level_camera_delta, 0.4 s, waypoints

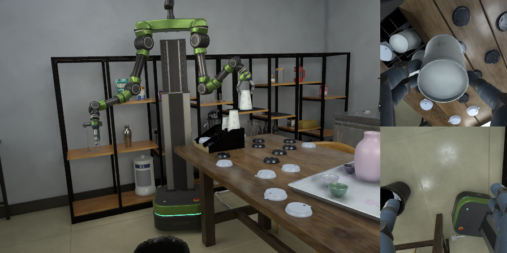R -668 402 1930, 0 100 0, -27 0 96, 126, tips 0 -74 145, 12 73 147, -12 73 147. L 398 126 2073, 1 100 0, 96 -1 -28, 58, tips 0 38 145, 12 -38 146, -12 -37 146. Base. Camera 1276, -1 17 99, 100 5 0

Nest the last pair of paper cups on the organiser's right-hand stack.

R500500500t500500500i500501500m500500500 L410481448500515501485t500494499i500507499m500505499 B500500500
